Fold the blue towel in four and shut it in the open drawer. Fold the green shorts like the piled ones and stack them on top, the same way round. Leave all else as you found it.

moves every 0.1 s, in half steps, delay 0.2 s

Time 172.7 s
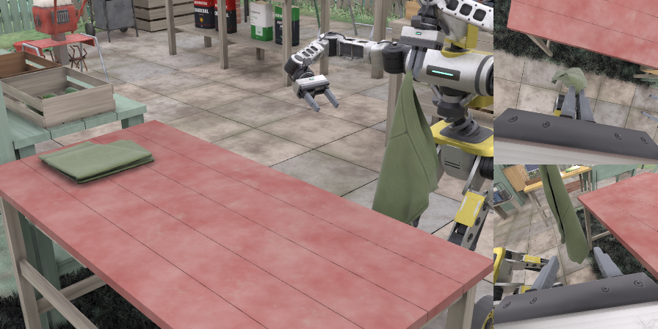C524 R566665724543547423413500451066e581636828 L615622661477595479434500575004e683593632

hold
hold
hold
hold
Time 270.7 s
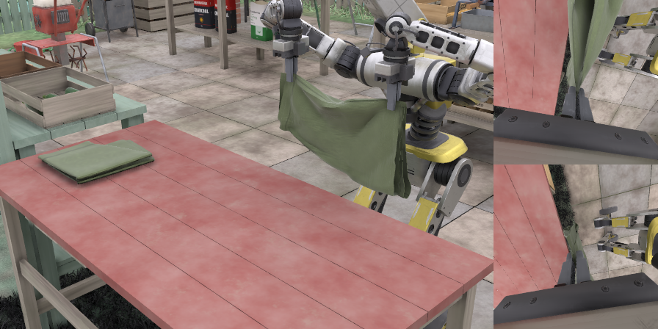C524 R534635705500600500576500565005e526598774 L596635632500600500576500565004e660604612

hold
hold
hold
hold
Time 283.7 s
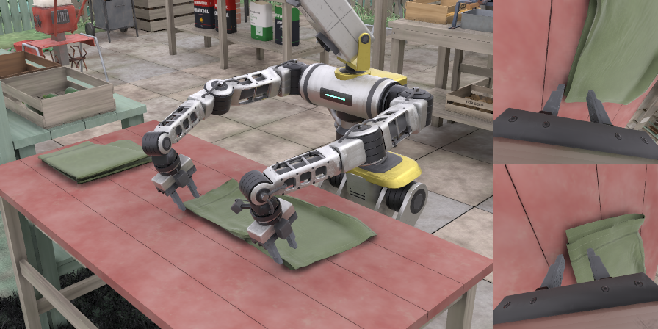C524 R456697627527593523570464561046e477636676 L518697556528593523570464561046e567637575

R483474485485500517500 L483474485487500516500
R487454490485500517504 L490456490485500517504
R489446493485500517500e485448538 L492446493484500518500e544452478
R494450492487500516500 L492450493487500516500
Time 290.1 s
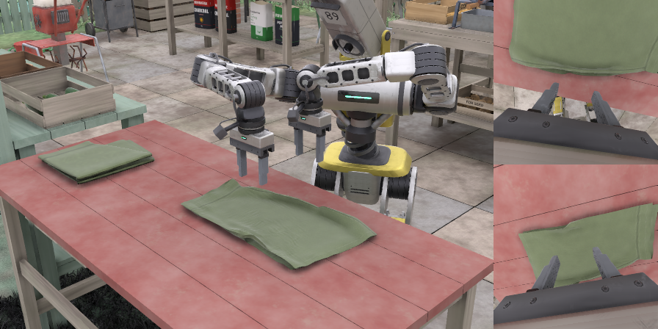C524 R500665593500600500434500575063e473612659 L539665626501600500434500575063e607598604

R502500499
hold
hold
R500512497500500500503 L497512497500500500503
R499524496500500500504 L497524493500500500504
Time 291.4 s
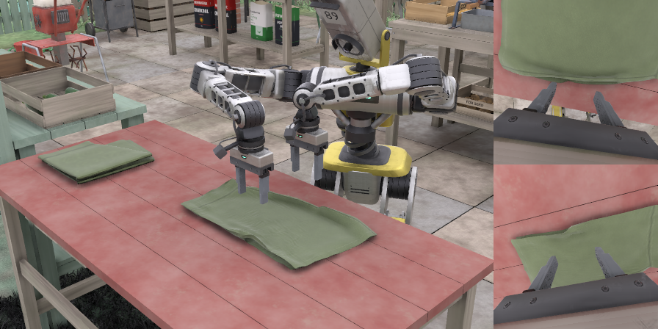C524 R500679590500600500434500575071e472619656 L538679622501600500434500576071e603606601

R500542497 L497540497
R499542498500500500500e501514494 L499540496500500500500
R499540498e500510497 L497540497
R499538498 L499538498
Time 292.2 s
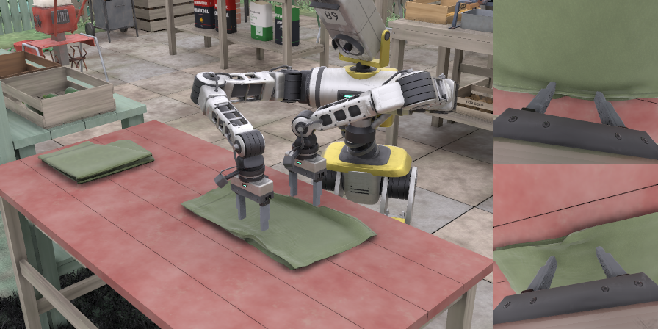C524 R500696589500600500434500575074e472626654 L536696621500600500434500575074e599614600

R500516500 L500514500
L500504500
hold
hold
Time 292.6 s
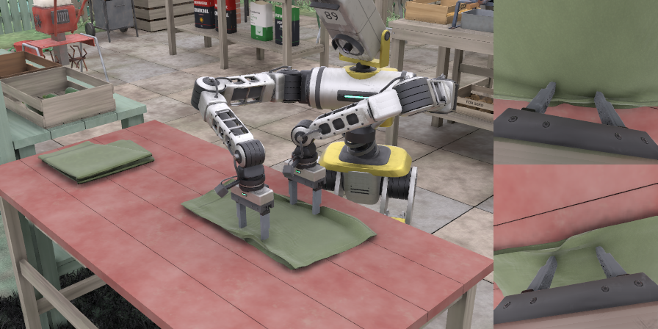C524 R500701589500600500434500575074e472628653 L536701621500600500434500575074e598617599

hold
hold
R499498498
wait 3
L500502500
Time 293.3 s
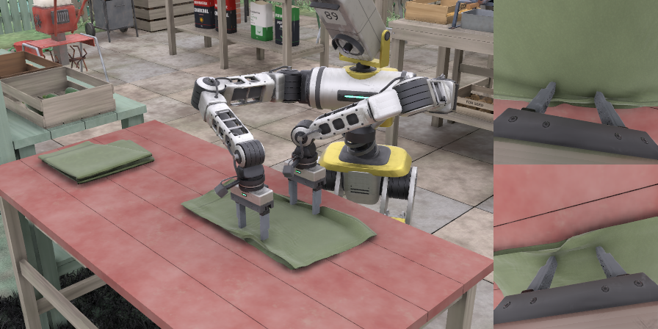C524 R500701589500600500434500575074e473628653 L536701621500600500434500575074e598617599

R500504500
R500508500 L500504500
R500508500 L500504500
R500508500 L500504500
R500506500
R500506500 L500504500
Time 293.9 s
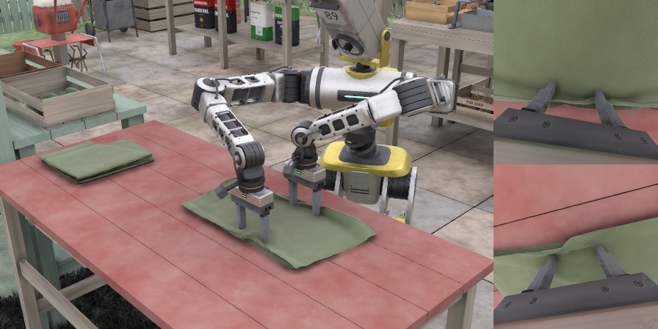C524 R500702589500600500434500575074e473629653 L536702621500600500434500575074e598617599

hold
R500504500500500500494 L501502502500500500496
R500504500 L501504502
R500504500 L500504500
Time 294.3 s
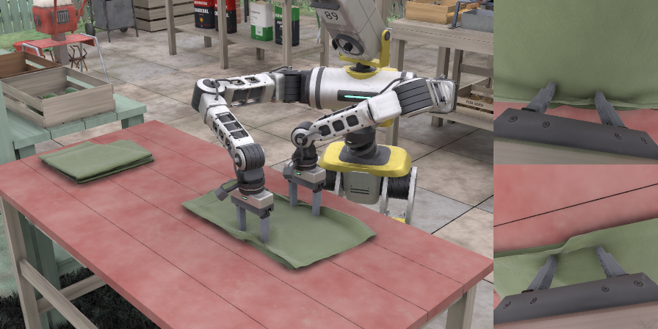C524 R500703589500600500434500575074e473629653 L536702621500600500434500575072e598617599

R500506500
R500506500500500500497 L500502500500500500495
L500504500
hold
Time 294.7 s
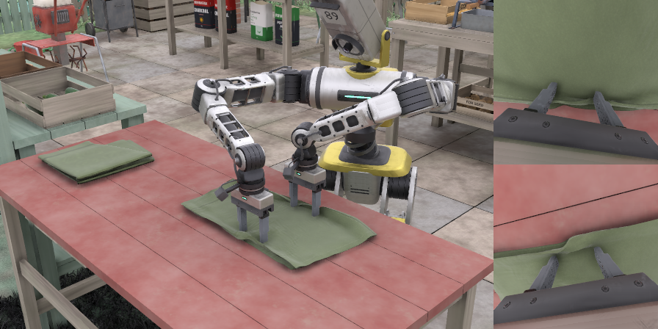C524 R500703589500600500434500575065e473629653 L536702621500600500434500575065e598617599

R500506500 L500504500
R500506500500500500495 L500504500500500500496
hold
hold
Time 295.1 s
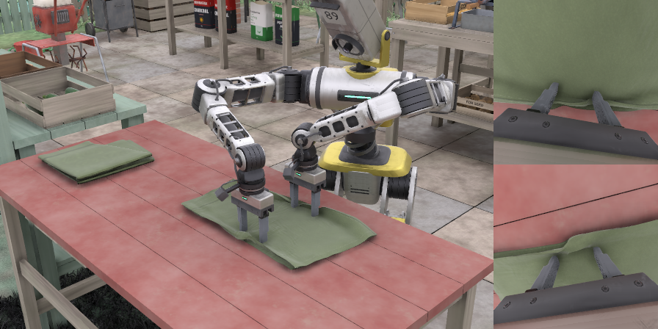C524 R500703589500600500434500575061e473629653 L536703621499600500434500575061e598618599

L499504498
R500508500499500498495 L499506498499502498495
hold
hold
R500506500
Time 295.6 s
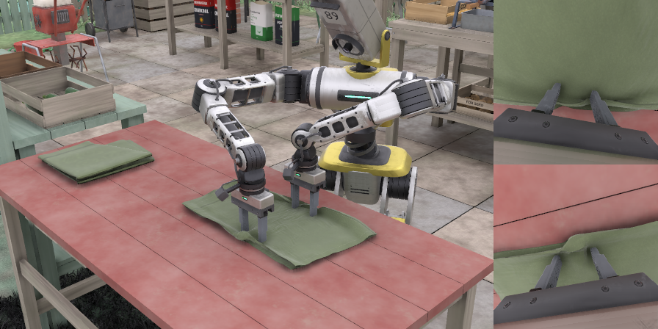C524 R500703589500600499434500575056e473629653 L536703621500600500435500576056e598618599

R500506500502500499496 L502506499500500500496
hold
R501508502
R500508500500500500500 L502504499
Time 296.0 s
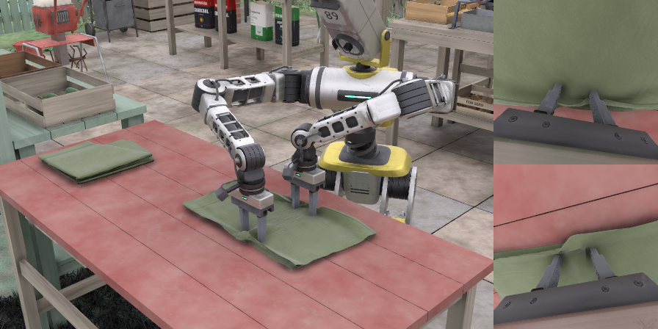C524 R500703589500600500434500576053e473629653 L536703621499600500435499576052e598618599

R500508500500500500495 L502504499500500497496
hold
R500506503 L502506499
hold
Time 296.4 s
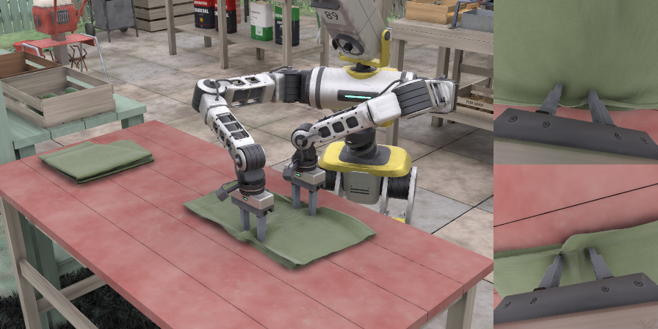C524 R500703589500600500434500576048e473629653 L536703621500600501435499576049e598618599

R500508500500500500496 L502504499500500500495
hold
L500506497
R498506501502500499500 L500506497499500498500
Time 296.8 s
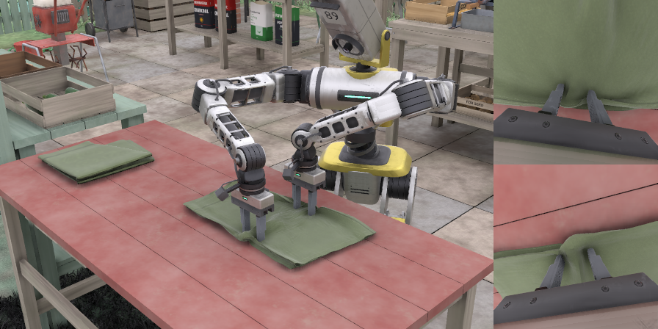C524 R500703589500600499434500575044e473629653 L536703621499600501435499576044e598618599

R498508501502500499495 L502504499499500498496
hold
hold
hold
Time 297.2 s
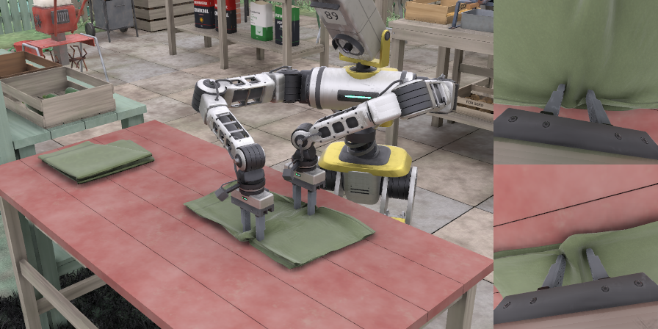C524 R500703589500600500434500575040e473629653 L536703621500600501435499576040e598618599

R498506501500500500496 L502506496499500498495
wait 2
L502504499
R500508500502500499495 L502504499500500500496
hold
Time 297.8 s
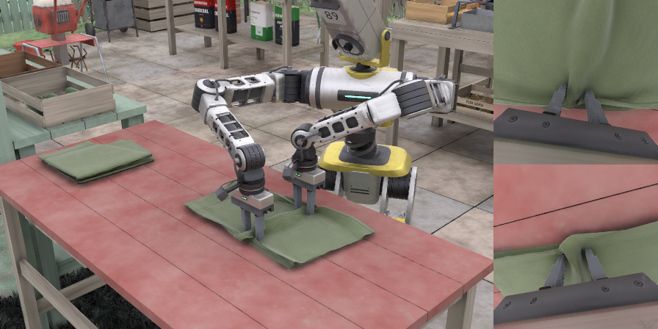C524 R500703589500600499434500575036e473629653 L536703621500600500435499576036e598618599

hold
L500506497499500498500
R500508503501500502495 L500506497499500498495
L500504497
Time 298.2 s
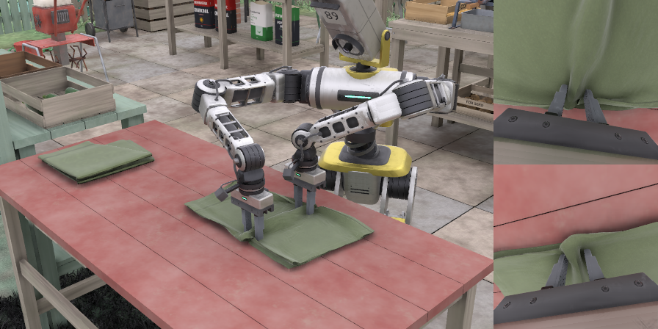C524 R500703589500600500434500575032e473630653 L536703621500600501435499576032e598618599

hold
hold
R498508501500500500496 L502504499499500498496
hold
R498506501 L502504499500500500500
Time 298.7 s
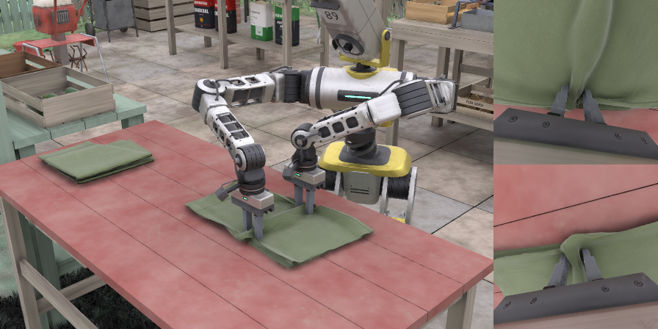C524 R500703589500600500434500575024e473629653 L536703621500600500435500576024e598618599

hold
R498508501502500499494 L502504499500500500495
hold
R500500500500500500500 L500500500
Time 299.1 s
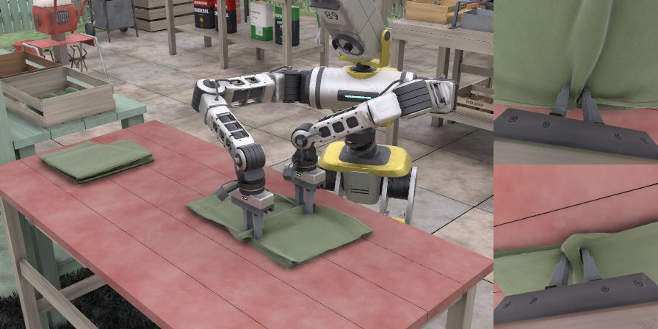C524 R500703589500600499434500575020e473630653 L536703621500600500435499576020e598618599

hold
hold
hold
hold
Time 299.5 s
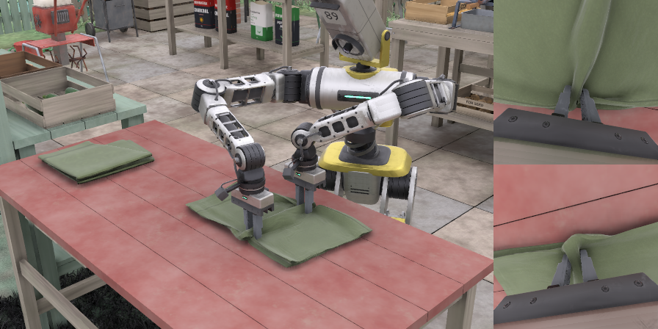C524 R500703589500600499434501575019e473629653 L536703621500600500435500576019e598618599

R499502498500500500493 L499502498500500500493
R499504498
R500504500 L500504500
R500504500500500500504
hold
R500506500500500500509
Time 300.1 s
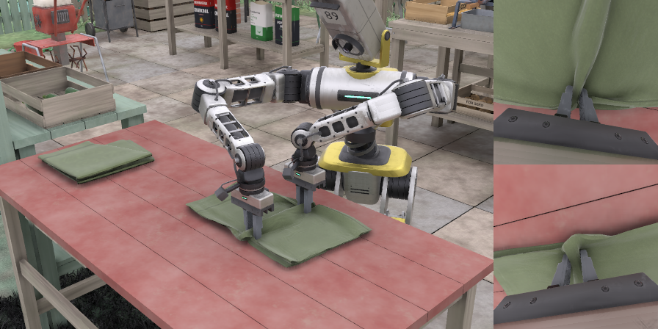C524 R500703589500600499434501575019e473630653 L536703621500600500435500576014e598618599

R500506500500500500495 L500502500500500500495
hold
L500504500
hold
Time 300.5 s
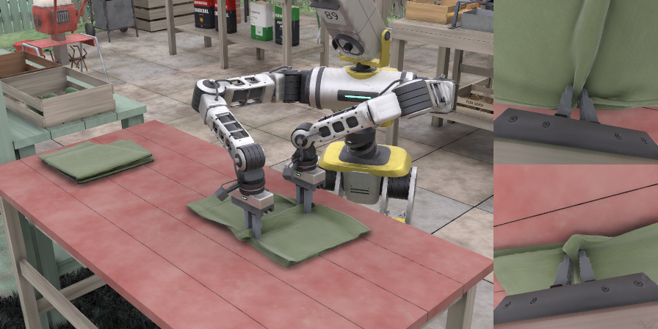C524 R500703589500600499434501575011e473630653 L536703621500600500435500576014e598618599

R500506500500500500494 L500504500500500500494
R500506500500500500494
hold
hold
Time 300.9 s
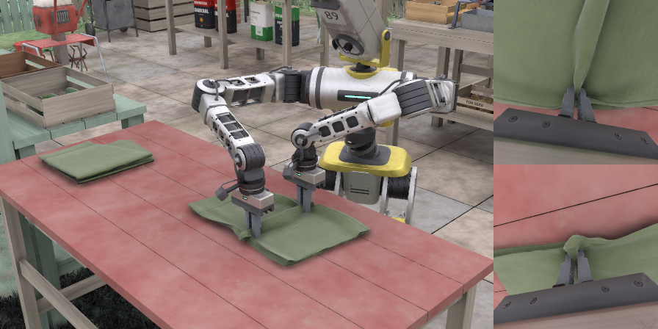C524 R500703589500600499434501575008e473630653 L536703621499600500435500576008e598618599

L500504500
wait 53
R498496501 L500494500
R498486501 L500484500
R499476498 L500476500
R500470497 L501472502
R500468500 L500468500
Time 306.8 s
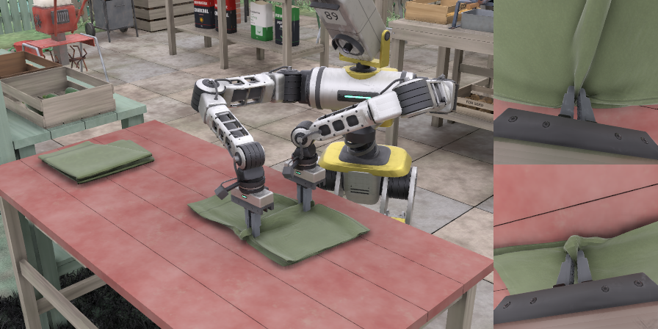C524 R500701589500600499434501575007e472628654 L536701621500600500435500576007e599617599

R500466500 L500466500
R499462498 L500464500
R499462498 L500462500
R500460500 L500460500
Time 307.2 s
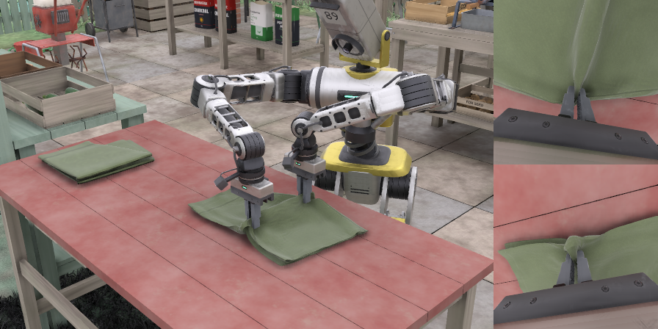C524 R500694589500600499434501575007e472625655 L536693621499600500435500576007e601613599

R500458500 L501458502e508476507
R500456500e504476502 L501456502e508474507
R500454500e504474502 L500456500e508478507
R499454498 L500456500
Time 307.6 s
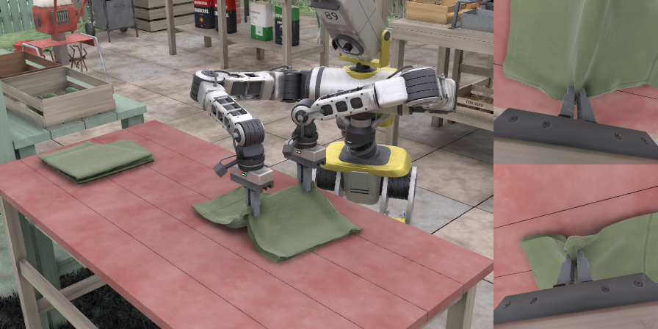C524 R500685589500600499434501575007e472621656 L536684621499600500435500576007e603608600

R499454498 L500456500
R500454500 L500454500
R500456500 L501454502
R502454499 L500456500
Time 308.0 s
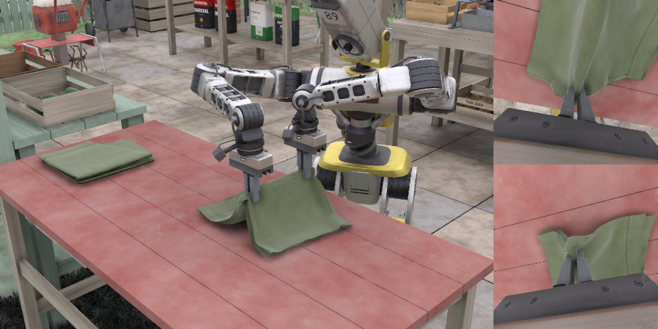C524 R500675589500600499434501575007e473617656 L536674621499600500435499576007e604604601

R502454499 L500458500
R500456500 L500456500
R500458500 L500456500e506478511
R499458498 L500460500e503480510
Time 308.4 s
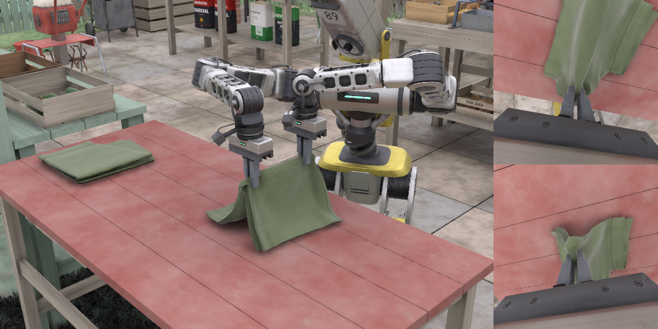C524 R500665589500600499434501575007e474614656 L536664621499600500435500576007e606601603

R499460498 L500462500e502484509
R500462500 L500464500e502486509
R500464500 L501464502
R500466500 L501468502
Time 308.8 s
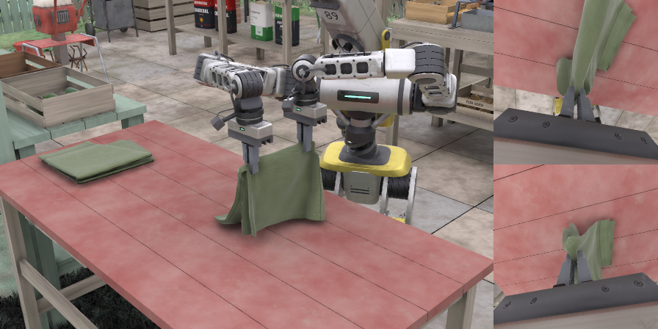C524 R500656589500600499435501576007e476610656 L536655620499600500435500576007e607597605

R500470500e510482500 L500470500
R500474500 L500474500
R500478500 L500478500
R500486500 L501488502
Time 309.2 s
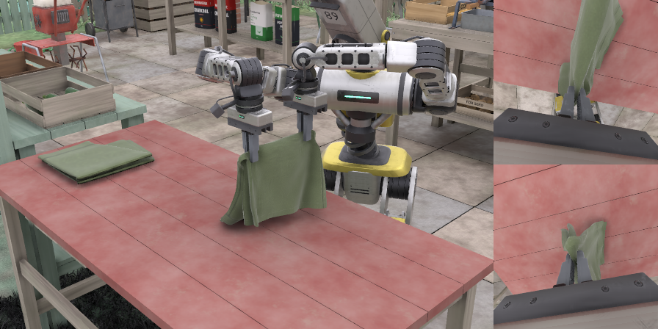C524 R500649589500600499435501576007e478607656 L536648621499600500435500576007e607595606

hold
R500500500 L500500500
hold
hold
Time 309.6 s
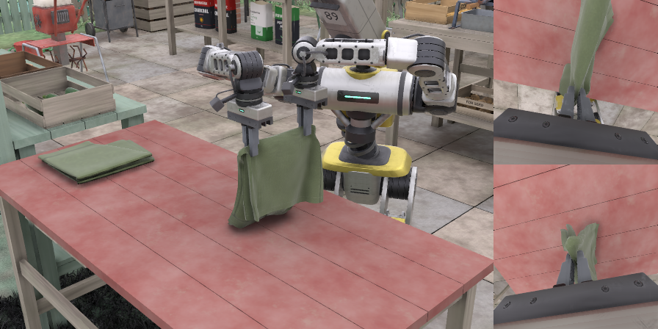C524 R500646589500600499435501576007e478606656 L536646621499600500435500576007e607594607

hold
R500496500 L501496502
R500486500e502484499 L501486502e500484500
R500468500e502468499 L500470500e500466500
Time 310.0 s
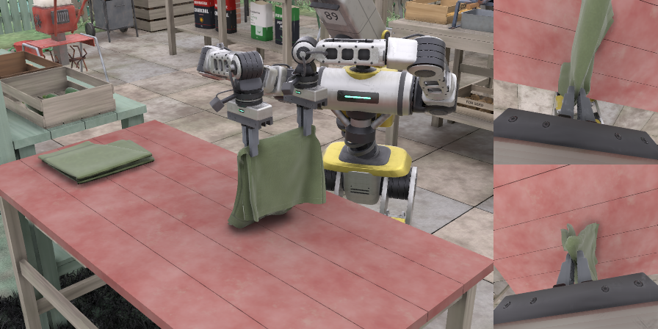C524 R500646589500600499435501576007e478606656 L536646621499600500435500576007e607594607

R500454500e502458499 L500456500e498456501
R500450500e503456497 L500448500e500456503
R500452500e502456499 L500452500e500458503
R500458500e502458499 L501458502e500460500
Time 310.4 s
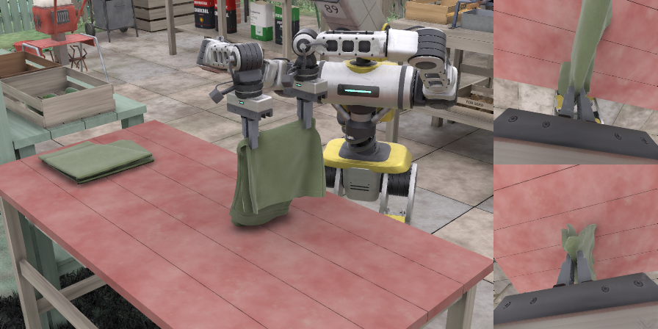C524 R500639589500600499435501576007e478598656 L536638621499600500435500576007e607586607

R500464500e500462500 L501464502e499462498
R500476500e497468500 L500476500e500466497
hold
hold
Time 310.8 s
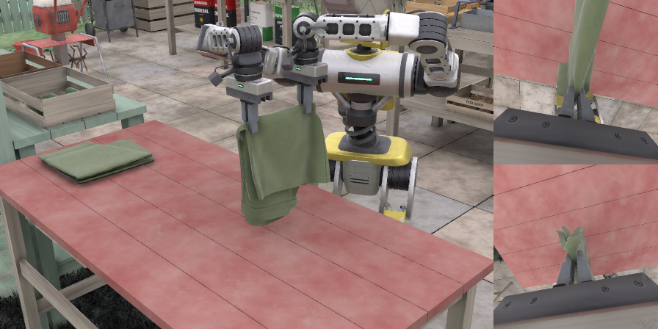C524 R500630589500600499435501576007e478589656 L536630621499600500435500576007e607577607

hold
hold
hold
hold
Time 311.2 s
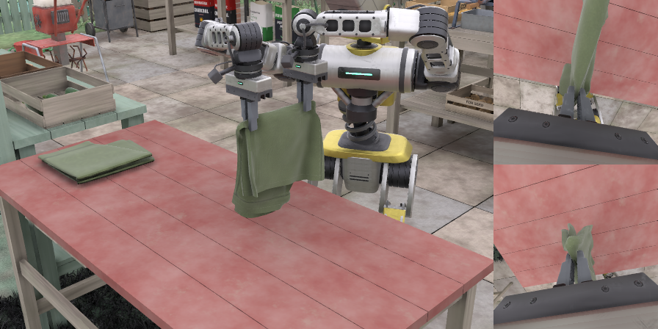C524 R500630589500600499435501576007e478589656 L536629621499600500435500576007e607577607

B498500502
B493500509
B485500520
L504498502 B476499531
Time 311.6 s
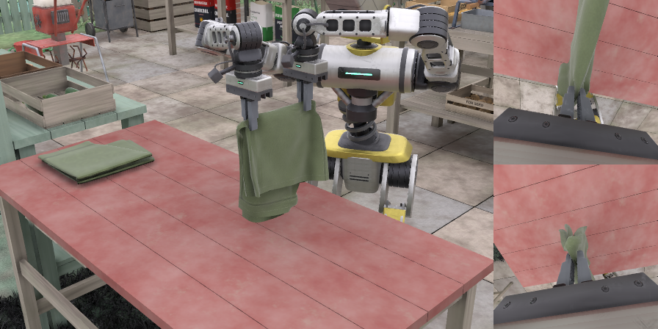C524 R501630589500600499434501575007e479589656 L536629621499600500434499575007e608577608

R503496500500498500500 B468499540
B462498548
B456498556
R501498502 L501498502 B450497564
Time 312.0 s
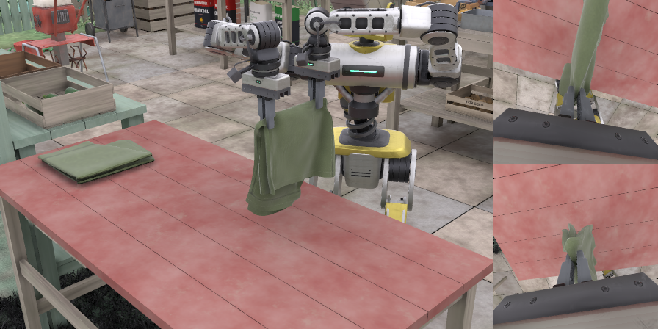C524 R515629591501600500426501568007e488589656 L547629627499600500427499568007e622577624

L503498503500498500500 B446497569
R501498502 B443496573
B441496576
B439495578
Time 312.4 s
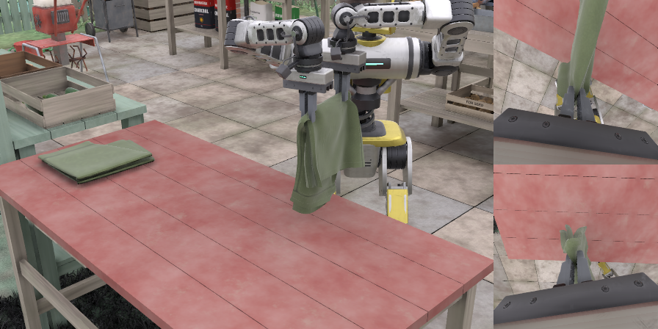C524 R543629601500600500414500551007e503589659 L567629642499600500414499552007e641577655

B439495579
B440496577
B443496574
B446496570
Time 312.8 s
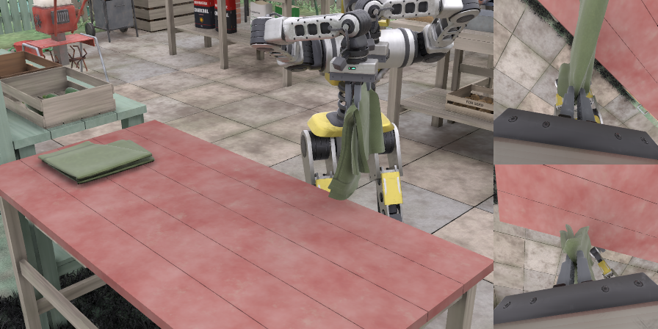C524 R572629619500600500404500529007e520589666 L586629665499600500404499530007e654577695

B449497566
B454498559
B460498551
R499500498 B467498543
